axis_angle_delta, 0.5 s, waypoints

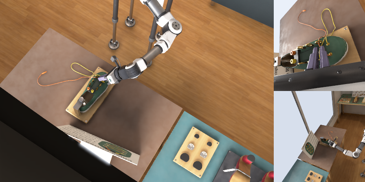R 774 121 102, 29 -67 -68, -90 6 -44, 6. Base. Camera 1322 504 1699, -34 -10 -93, -48 87 8

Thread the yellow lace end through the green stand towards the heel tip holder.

position: 0.0 0.5 -0.1; rotation: 0.89 -0.14 0.44 5.5; gripper: 0.0
base: 0.0 0.0 0.0
